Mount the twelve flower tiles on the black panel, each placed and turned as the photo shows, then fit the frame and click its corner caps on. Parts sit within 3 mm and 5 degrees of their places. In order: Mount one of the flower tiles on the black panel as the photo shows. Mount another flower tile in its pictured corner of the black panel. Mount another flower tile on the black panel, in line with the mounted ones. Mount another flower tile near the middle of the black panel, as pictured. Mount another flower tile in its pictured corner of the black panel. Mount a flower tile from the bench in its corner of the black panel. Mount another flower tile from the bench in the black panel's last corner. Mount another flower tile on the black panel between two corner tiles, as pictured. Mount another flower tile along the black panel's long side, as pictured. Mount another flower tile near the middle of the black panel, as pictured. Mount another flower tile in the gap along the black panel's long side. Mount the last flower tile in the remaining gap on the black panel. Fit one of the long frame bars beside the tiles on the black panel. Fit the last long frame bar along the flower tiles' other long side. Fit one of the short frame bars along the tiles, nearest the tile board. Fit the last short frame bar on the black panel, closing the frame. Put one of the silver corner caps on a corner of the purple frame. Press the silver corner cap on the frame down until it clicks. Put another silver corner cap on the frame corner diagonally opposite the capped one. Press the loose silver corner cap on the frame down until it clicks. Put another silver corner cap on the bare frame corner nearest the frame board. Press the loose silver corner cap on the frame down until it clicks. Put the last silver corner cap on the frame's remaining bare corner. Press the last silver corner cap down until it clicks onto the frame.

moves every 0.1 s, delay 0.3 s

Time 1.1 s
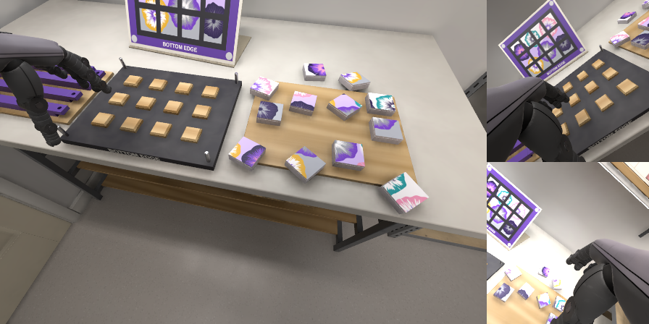C558 R534489315500600500521500598096t515488623i526605624m505606625r484606622l460602603e531504242 L434559310500600500479500402096t515512623i526395624m505394625r484394622l460398603e381507221

hold
R500499500 L500499500
R500497500e500497500 L500497500e500497500
R500493500e500493500 L500493500e500493500
R500489500e500489500 L500490500e500489500
R500486500e500486500 L500487500e500486500
R500483500e500483500 L500484500e500483500
R500480501e500481500 L500481500e500481500
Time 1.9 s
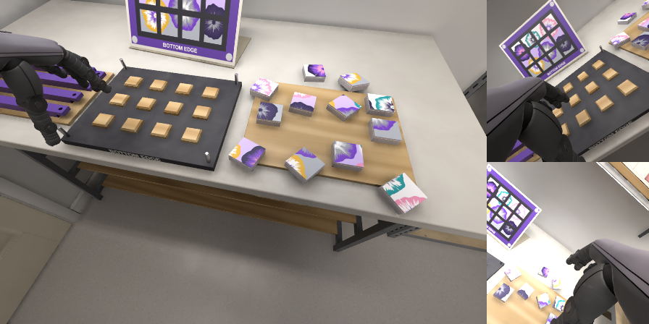C558 R534487315500600500521500598096t515488623i526605624m505606625r484606622l460602603e531502242 L434558310500600500479500402096t515512623i526395624m505394625r484394622l460398603e381505221

R500477501e500478500 L500478500e500478500
R500475501e500476499 L500475500e501476499
R500472500e500476498 L500472500e502476499
R500472500e500476498 L500472500e502476499
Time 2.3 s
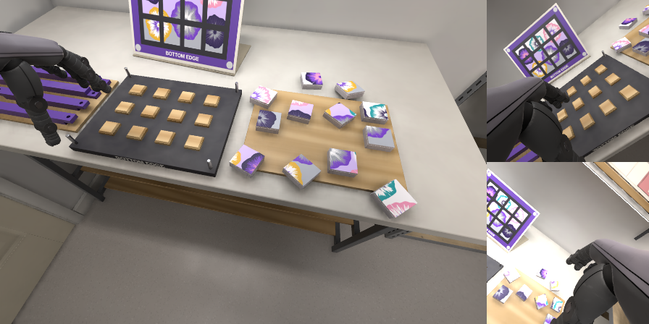C557 R534483315500600500521500598096t515488623i526605624m505606625r484606622l460602603e531498243 L434554310500600500479500402096t515512623i526395624m505394625r484394622l460398603e381500220

R500473501e500476499 L500474500e501476499
R500475502e500477500 L500476500e501477500
R500476501e500478500 L500478500e500478500
R500475501e500477500 L500477500e500477500
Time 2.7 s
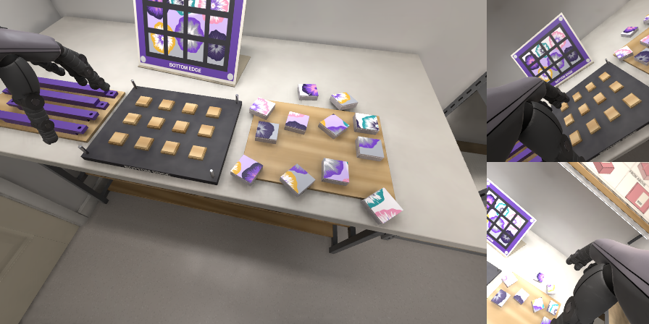C558 R533484314500600501520499598096t515488623i526605624m505606625r484606622l460602603e530499241 L433554308500600500479500402096t515512623i526395624m505394625r484394622l460398603e381502218

R499475501e500477500 L500476500e500477500
R499475502e500477500 L500476500e500477500
R500475502e500477500 L500477500e500477500
R500475501e500477499 L500478500e500478500
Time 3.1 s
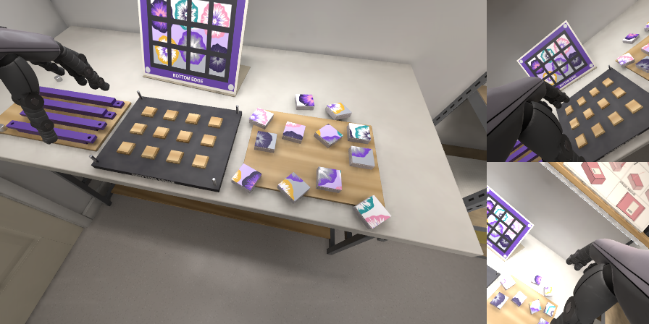C558 R536483314500600502521499598096t515488623i526605624m505606625r484606622l460602603e533498241 L436553309500600500479500402096t515512623i526395624m505394625r484394622l460398603e383501220

R500474501e500477499 L500476500e501477500
R500477501e500478500 L500478500e500478500
R500477501e500478500 L500478500e500478500
R500475501e500477500 L500477500e500477500
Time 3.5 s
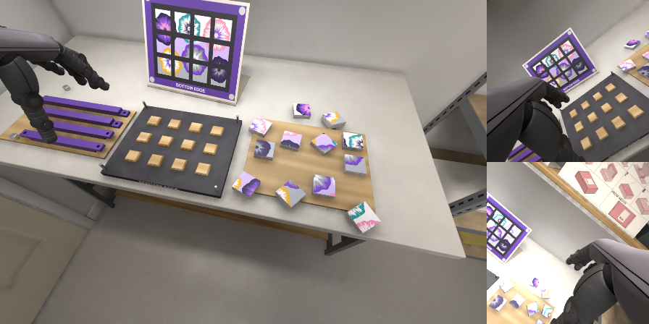C558 R536483316500600502521498598096t515488623i526605624m505606625r484606622l460602603e533498243 L436554311500600500479500402096t515512623i526395624m505394625r484394622l460398603e383501221

R499474501e500477499 L500475500e501476500
R500474502e500477499 L500476500e501477500
R500476501e500477500 L500477500e500477500
R500476501e500478500 L500478500e500478500
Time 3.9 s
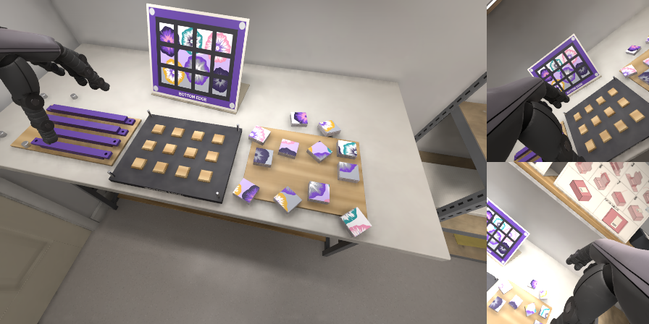C558 R534483316500600501521499598096t515488623i526605624m505606625r484606622l460602603e532498243 L435553311500600500479500402096t515512623i526395624m505394625r484394622l460398603e382500221

R499475501e500477500 L500477500e500477500
R500475501e500477500 L500477500e500477500
R500475501e500477500 L500477500e500477500
R500474501e500477499 L500475500e501476500
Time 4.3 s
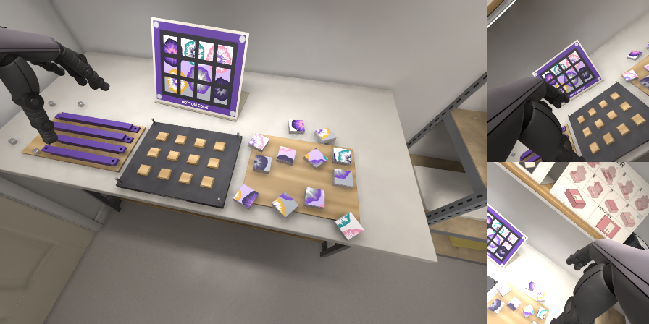C557 R529482313500600501520499598096t515488623i526605624m505606625r484606622l460602603e527497240 L430552308500600500479500402096t515512623i526395624m505394625r484394622l460398603e378500218

R500475501e500477499 L500476501e501477500
R500475501e500477499 L500477500e501477500
R500476501e500477500 L500478500e500478500
R500474501e500477500 L500476500e500477500
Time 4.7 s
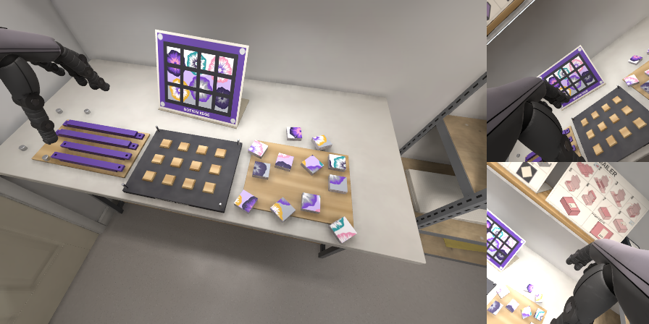C558 R533482315500600502522498598096t515488623i526605624m505606625r484606622l460602603e529497242 L433552310500600500478500402096t515512623i526395624m505394625r484394622l460398603e380500221

R500476502e500478500 L500477500e500477500
R500475501e500477500 L500477500e500477500
R500476501e500477500 L500477500e500478500
R499475501e500477499 L500476500e501477500
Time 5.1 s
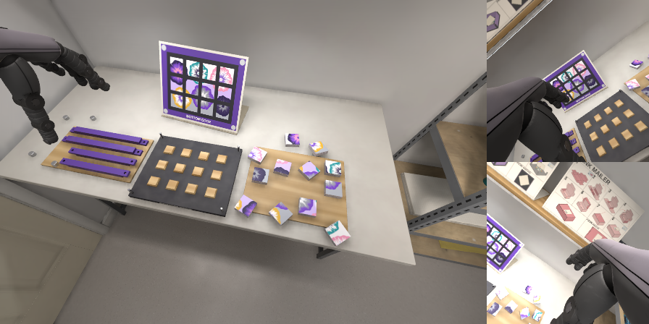C558 R536483316500600502520499598096t515488623i526605624m505606625r484606622l460602603e534498243 L436553310500600500479500402096t515512623i526395624m505394625r484394622l460398603e384501220

R499475501e500477500 L500476500e500477500
R500477501e500477500 L500478500e500478500
R500481501e500479502 L500482500e498479501
R500484501e500482502 L500485500e498482502
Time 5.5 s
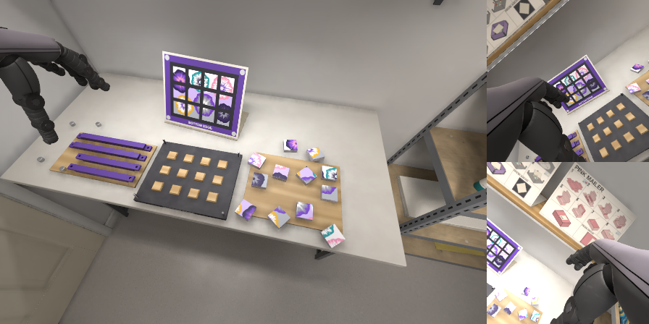C558 R537483313500600501521499598096t515488623i526605624m505606625r484606622l460602603e534498240 L437553308500600500478500402096t515512623i526395624m505394625r484394622l460398603e384500218

R500488501e500487501 L500489500e499488501
R500492500e500492500 L500492500e500492500
R500495499e500495500 L500495500e501495500
hold
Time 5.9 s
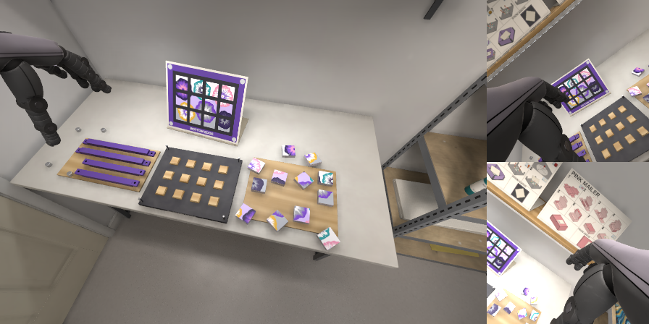C558 R536484316500600500521500598096t515488623i526605624m505606625r484606622l460602603e533499243 L436554310500600500479500402096t515512623i526395624m505394625r484394622l460398603e383501221

hold
L500499500
hold
hold
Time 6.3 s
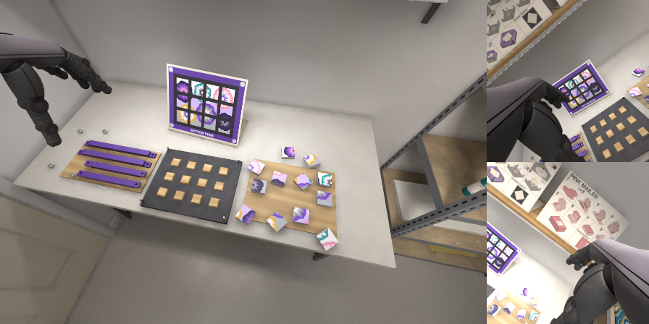C557 R539485319500600500521500598096t515488623i526605624m505606625r484606622l460602603e536501247 L439556314500600500479500402096t515512623i526395624m505394625r484394622l460398603e386504225

R500499500 L500499500
R500496500e500496500 L500495500e500496500
R500490500e500490500 L500490500e500490500
R500484500e500484500 L500484500e500484500
R500479500e500480499 L500480500e500480500
R500475501e500477499 L500475500e501477499
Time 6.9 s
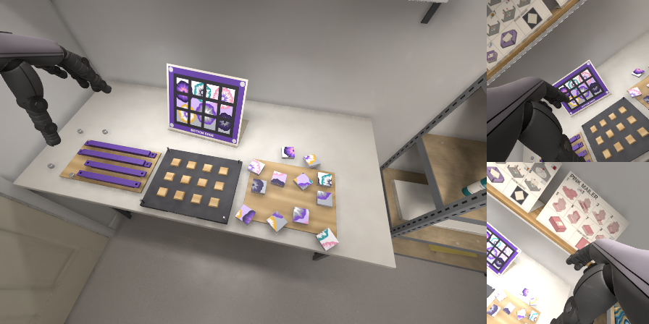C557 R539484319500600500521500598096t515488623i526605624m505606625r484606622l460602603e536499246 L439555314500600500479500402096t515512623i526395624m505394625r484394622l460398603e386502225

R500470501e500475498 L500471500e502475498
R500473501e500476499 L500474500e501476499
R500474501e500477499 L500476500e501477500
R500475501e500477499 L500477500e501477500
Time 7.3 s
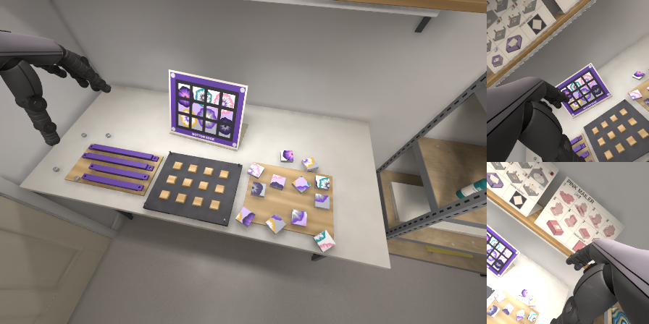C558 R532485315500600501521499598096t515488623i526605624m505606625r484606622l460602603e529500242 L432556310500600500479500402096t515512623i526395624m505394625r484394622l460398603e379503221

R500475501e500477499 L500476500e501477500
R500476501e500478500 L500477500e500478500
R500476501e500478500 L500478500e500478500
R499475501e500478500 L500477500e500477500
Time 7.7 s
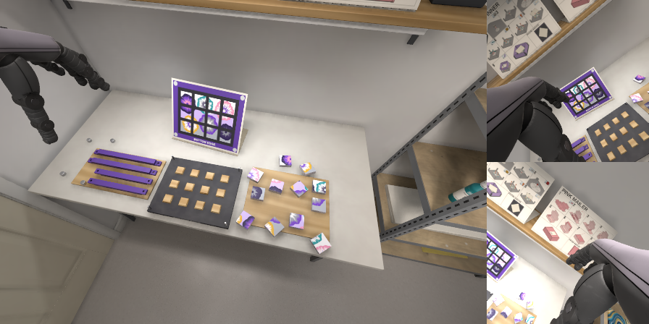C557 R537479317500600502521498598096t515488623i526605624m505606625r484606622l460602603e535494244 L438549312500600500479500402096t515512623i526395624m505394625r484394622l460398603e385497222

R499474501e500477499 L500475500e501477500
R500476502e500478500 L500477500e500478500
R500476502e500478500 L500478500e500478500
R500475501e500477500 L500477500e500477500
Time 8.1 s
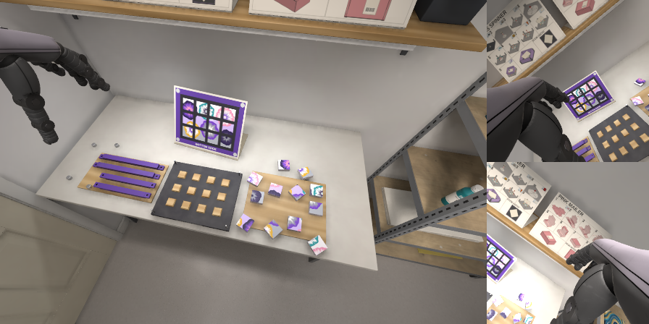C558 R536482316500600501521499598096t515488623i526605624m505606625r484606622l460602603e533497243 L436553311500600500479500402096t515512623i526395624m505394625r484394622l460398603e383500221

R500475501e500477499 L500476500e501477500
R500476501e500477500 L500478500e500477500
R500479501e500478501 L500481500e499478501
R500485501e500483502 L500487500e498483502
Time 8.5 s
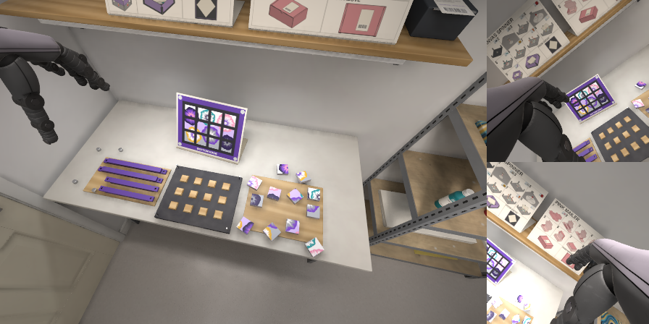C558 R531484318500600502518499598096t515488623i526605624m505606625r484606622l460602603e530499245 L431555310500600500481500402096t515512623i526395624m505394625r484394622l460398603e381502219

R500491501e500490501 L500492500e499490501
L500497500
R500500499
hold
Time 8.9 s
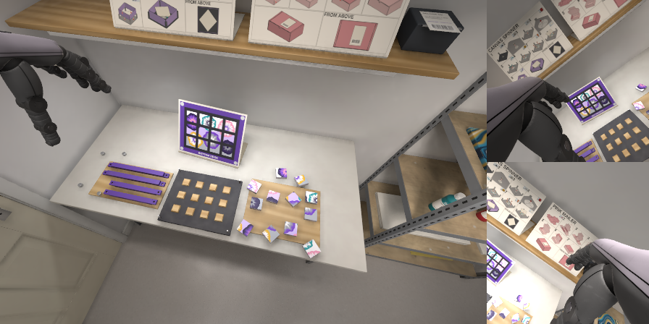C558 R538485317500600500521500598096t515488623i526605624m505606625r484606622l460602603e535500244 L438556311500600500479500402096t515512623i526395624m505394625r484394622l460398603e385503222

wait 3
R500499500
R500499501501499500500
R499498502502499500500
R499497503503499500500
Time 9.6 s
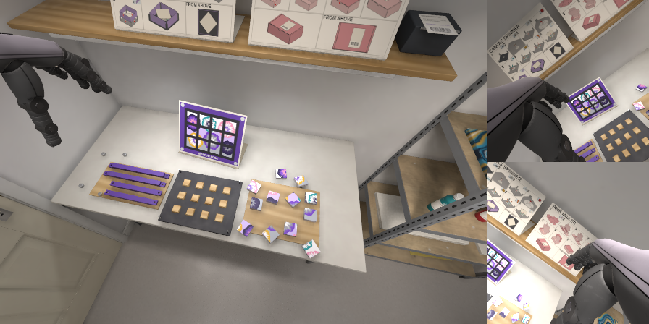C557 R537489316500600500521500598096t515488623i526605624m505606625r484606622l460602603e534504243 L437560310500600500479500402096t515512623i526395624m505394625r484394622l460398603e384507221

R500496503503498501500
R500496504504498501500
R500495505505498501500
R499494506505497501500
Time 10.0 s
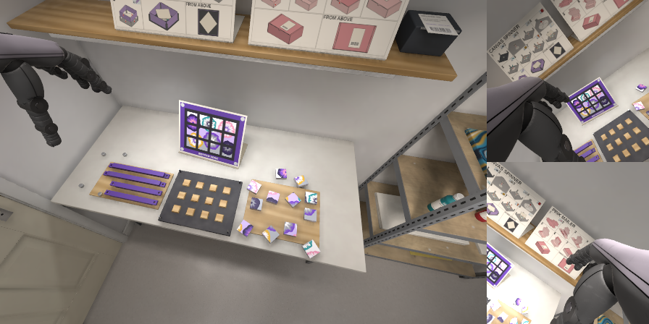C557 R537488317500600503519497598096t515488623i526605624m505606625r484606622l460602603e535505245 L437560310500600500479500402096t515512623i526395624m505394625r484394622l460398603e384507221

R500493505506497501500
R500492505507496500500
R501493506508496501500
R501491505509496501500
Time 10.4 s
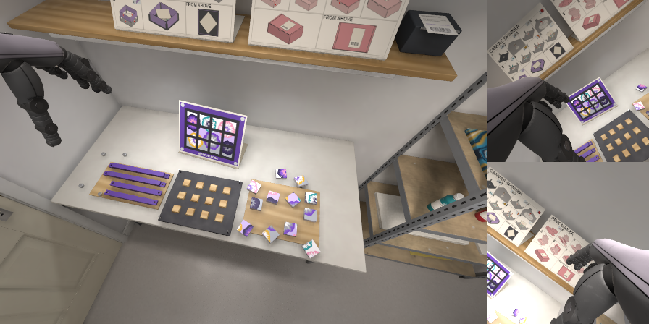C557 R536485320498599511515489598096t515488623i526605624m505606625r484606622l460602603e536508249 L437560310500600500479500402096t515512623i526395624m505394625r484394622l460398603e384507221

R502492505509496501500
R502491504510496501500
R503492503510496501500
R503492502511496501500
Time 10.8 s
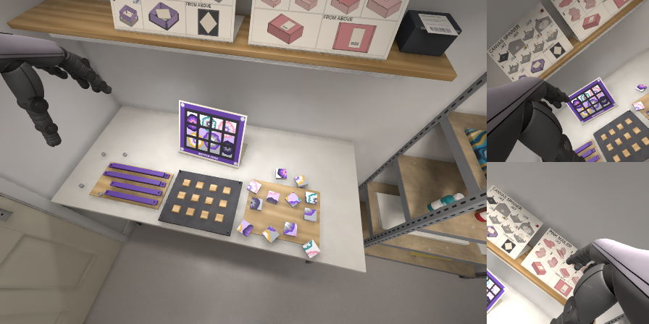C557 R537481322496597524509477597096t515488623i526605624m505606625r484606622l460602603e538513254 L437560310500600500479500402096t515512623i526395624m505394625r484394622l460398603e384507221

R504493501512495501500
R504495499512495502500
R505497499512495502500
R504501500513494503500
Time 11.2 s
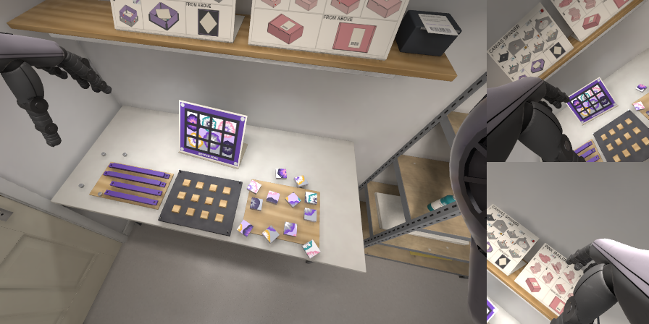C557 R538478324493592539504461592096t515488623i526605624m505606625r484606622l460602603e541520260 L437560310500600500479500402096t515512623i526395624m505394625r484394622l460398603e384507221

R501510504512491505500
R496523511509486508500
R488536518504482511500
R479548521499477514500
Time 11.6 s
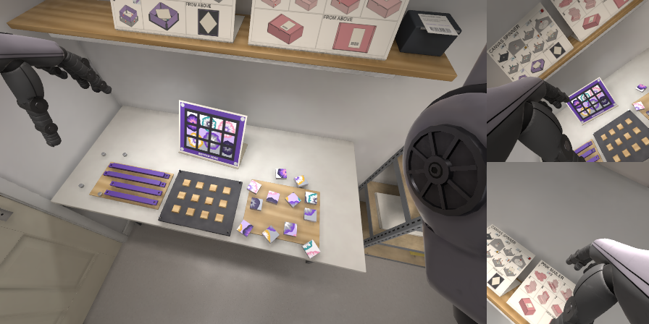C557 R539479325484583554497445583096t515488623i526605624m505606625r484606622l460602603e544532268 L437559310500600500479500402096t515512623i526395624m505394625r484394622l460398603e384507221

R474556519494474516500
R472559512491473518500
R470561504489472520500
R471560495487473521500
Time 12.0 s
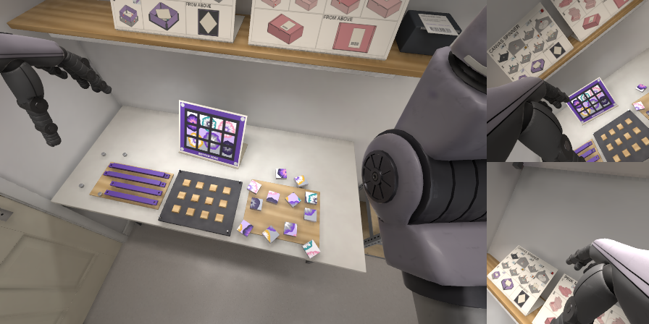C557 R530497332453576545483442580096t515488623i526605624m505606625r484606622l460602603e549554276 L437559310500600500479500402096t515512623i526395624m505394625r484394622l460398603e384507221

R473558486484473522500
R476554478481475525500
R480547474477478528500
R485540473472481529500
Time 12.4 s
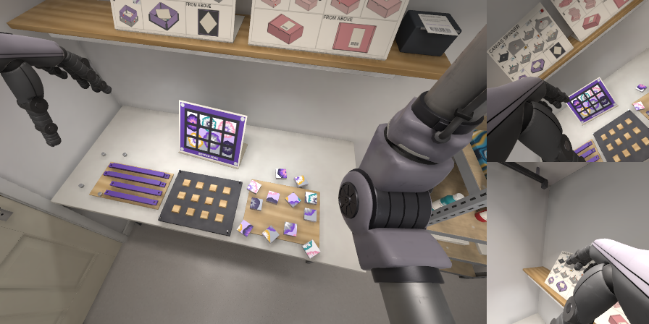C557 R517522329422562508467449580096t515488623i526605624m505606625r484606622l460602603e553581277 L437559310500600500479500402096t515512623i526395624m505394625r484394622l460398603e384507221

R491533474468483531500
R497531476464485532500
R504532481464489529500
R511540488467493524500
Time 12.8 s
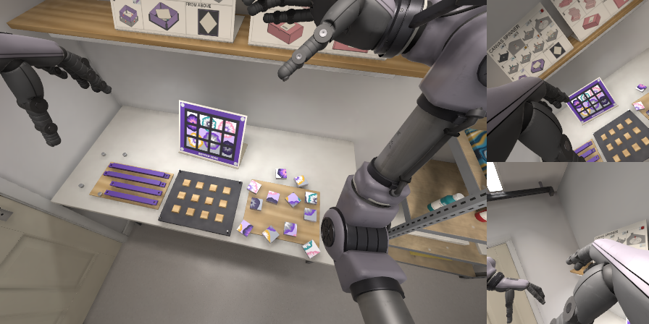C557 R509538316407519468463465586096t515488623i526605624m505606625r484606622l460602603e553609270 L437559310500600500479500402096t515512623i526395624m505394625r484394622l460398603e384507221

R517554493473499516500
R521572496480505505500
R524589496488509493500
R526605492494512482500
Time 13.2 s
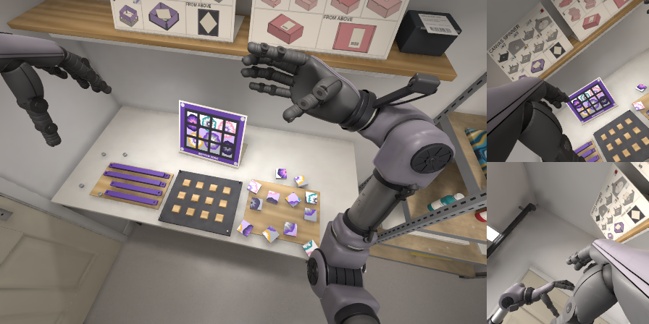C557 R514553310413469462462494592096t515488623i526605624m505606625r484606622l460602603e551634252 L437559310500600500479500402096t515512623i526395624m505394625r484394622l460398603e384507221

R529616483498511472500
R531620473500509466500
R534614465501505464500
R534607459500503465500
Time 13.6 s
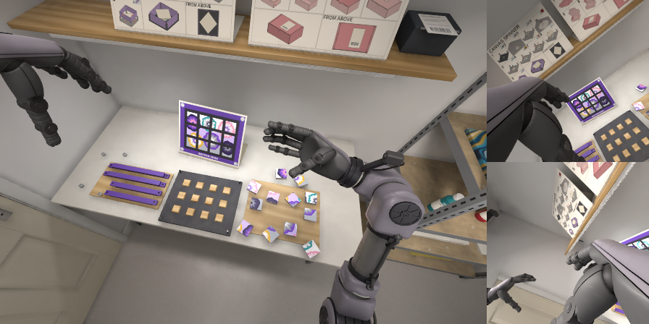C557 R524597306403486480479512597096t515488623i526605624m505606625r484606622l460602603e562650226 L437559310500600500479500402096t515512623i526395624m505394625r484394622l460398603e384507221

R534594458500502468500
R533586458500503470500
R531574461500504472500
R529565463501505474500
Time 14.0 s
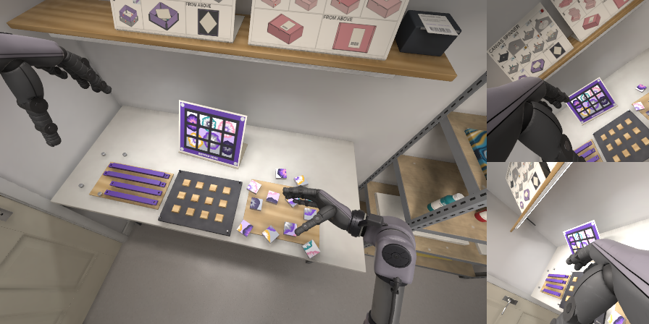C557 R539644290407534487493519598096t515488623i526605624m505606625r484606622l460602603e573655197 L437559310500600500479500402096t515512623i526395624m505394625r484394622l460398603e384507221

R529557464502505475500
R528549465503505475500
R526541465503505476500
R525535464503504476500
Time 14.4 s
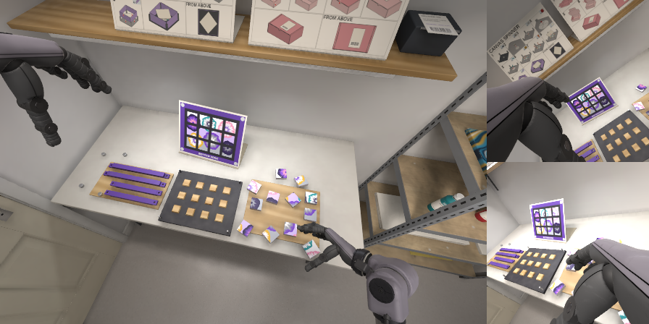C557 R552674274426567493507518598096t515488623i526605624m505606625r484606622l460602603e573653174 L437559310500600500479500402096t515512623i526395624m505394625r484394622l460398603e384507221

R524527466502502477500
R523522466502500477500
R522517466501498478500
R519512468501497480500
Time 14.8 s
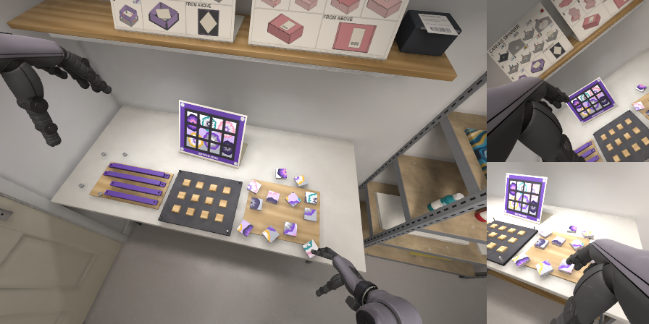C558 R564690259453588499516510598096t515488623i526605624m505606625r484606622l460602603e568648155 L437559310500600500479500402096t515512623i526395624m505394625r484394622l460398603e384507221

R517509470501496481500
R515506472500496482500
R513503474499496484500
R511501478499495486500
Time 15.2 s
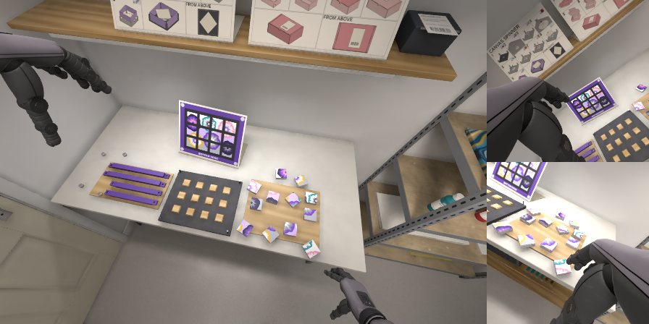C557 R574696245482598499514504599096t515488623i526605624m505606625r484606622l460602603e563641142 L437559310500600500479500402096t515512623i526395624m505394625r484394622l460398603e384507221

R509500481499495488500
R508499483499496489500
R506499486499496491500
R504499489499496493500
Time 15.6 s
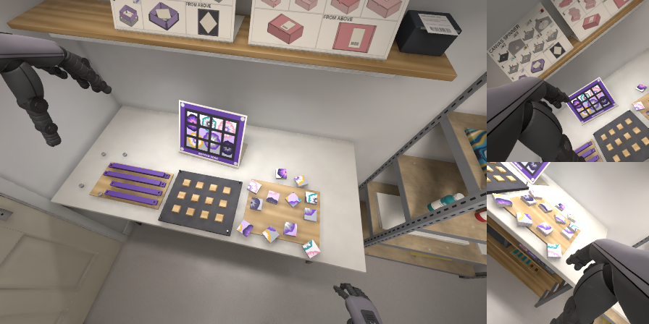C557 R580697235503600497508503600096t515488623i526605624m505606625r484606622l460602603e560635134 L437559310500600500479500402096t515512623i526395624m505394625r484394622l460398603e384507221

R503499492500497495500
R502499494500499497500
hold
R500500500500500499500
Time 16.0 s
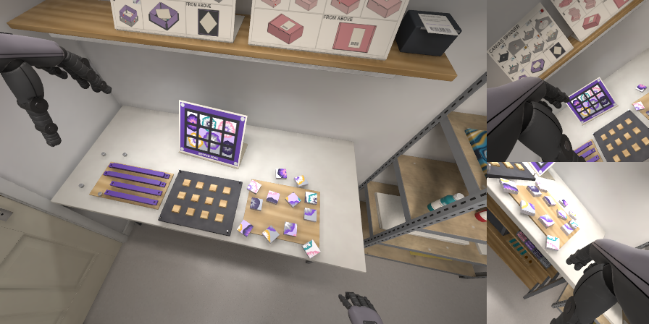C557 R582696230514599497503503600096t515488623i526605624m505606625r484606622l460602603e559632130 L437559310500600500479500402096t515512623i526395624m505394625r484394622l460398603e384507221

hold
hold
hold
hold
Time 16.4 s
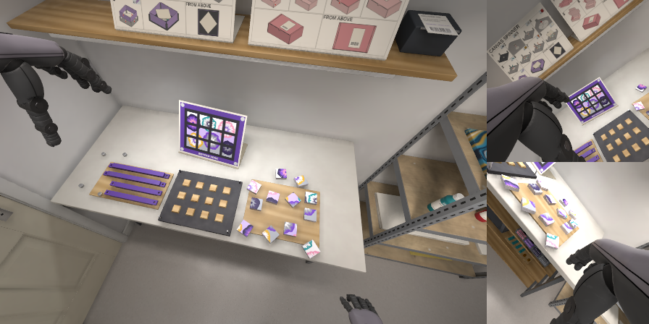C557 R582696229516599497503503600096t515488623i526605624m505606625r484606622l460602603e558631129 L437559310500600500479500402096t515512623i526395624m505394625r484394622l460398603e384507221

Lr501507501l500501500
Lr503533498l504518506
Lr505561474l510548499
Lr504556453l512562474
Lr502532449l508544454
Lr500508471l503518458
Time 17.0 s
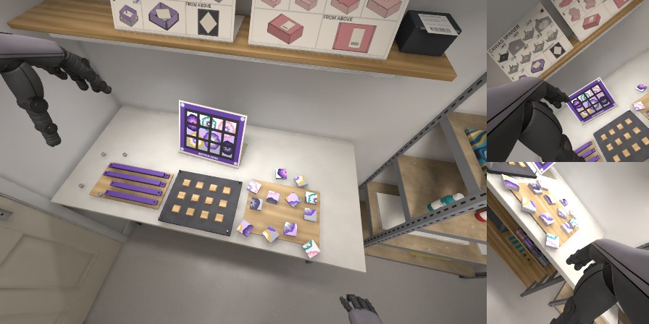C557 R583696229516599497503503600096t515488623i526605624m505606625r484606622l460602603e558631130 L437559310500600500479500402096t515512623i526395624m505394625r486414622l462408607e384507221

Lr500502490
Lr500500495
Ll500500498 B500500498
B501501491
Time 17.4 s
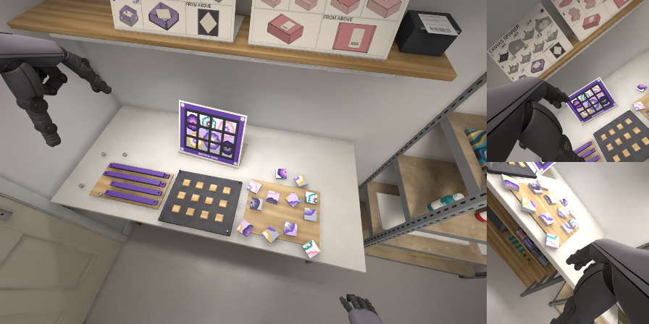C557 R583696229516599497503503600096t515488623i526605624m505606625r484606622l460602603e558631130 L437559310500600500479500402096t515512623i526395624m505394625r489460570l473463564e384507221

B502503479
B503504467
B503505456
B504506446
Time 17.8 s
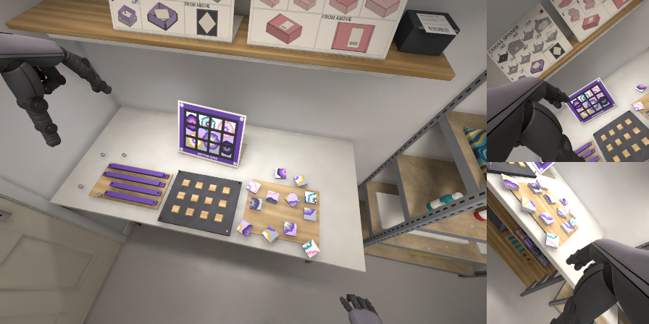C557 R583696228516599496504503600096t515488623i526605624m505606625r484606622l460602603e556631128 L438559311500600500478500402096t515512623i526395624m505394625r489460566l473463560e385507224

B505507437
B506508430
B506509425
B507509421
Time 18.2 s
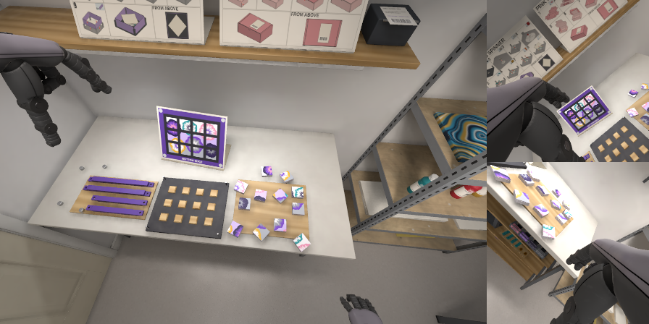C558 R579695229516599496507503600096t515488623i526605624m505606625r484606622l460602603e548630129 L436558316500600500475500403096t515512623i526395624m505394625r489460566l473463560e381506232

B507509419
B507509419
B506509423
B506509425
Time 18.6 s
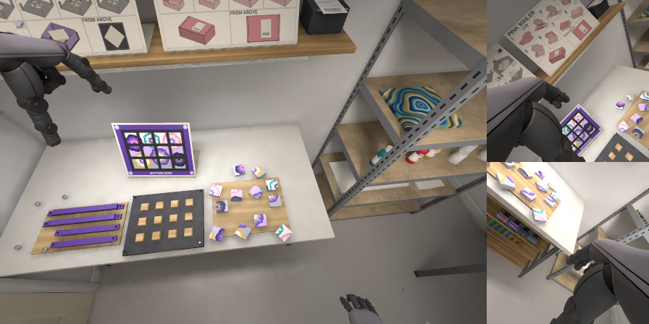C557 R580691224515599496509503600096t515488623i526605624m505606625r484606622l460602603e547626125 L440555314500600500473500404096t515512623i526395624m505394625r489460566l473463560e382502232

B506508431
B506507437
B505506446
B503506455
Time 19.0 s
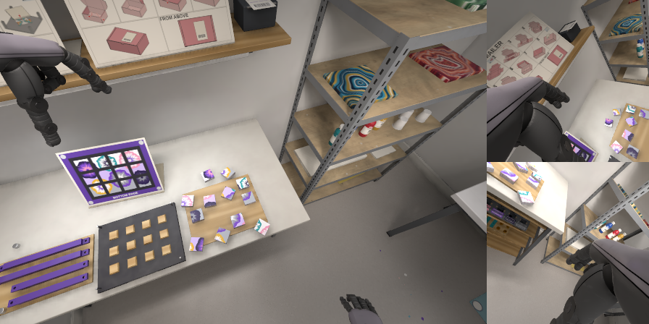C558 R581693225515599496507503600096t515488623i526605624m505606625r484606622l460602603e551628125 L440556312500600500475500403096t515512623i526395624m505394625r489460566l473463560e384504229

B502504466
B502503478
B501501490
hold
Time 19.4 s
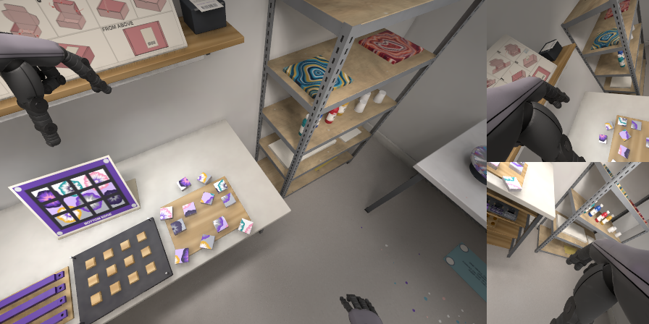C557 R580693229516599496506503600096t515488623i526605624m505606625r484606622l460602603e552628130 L437556315500600500476500403096t515512623i526395624m505394625r489460566l473463560e382504228

hold
hold
R500500500
hold
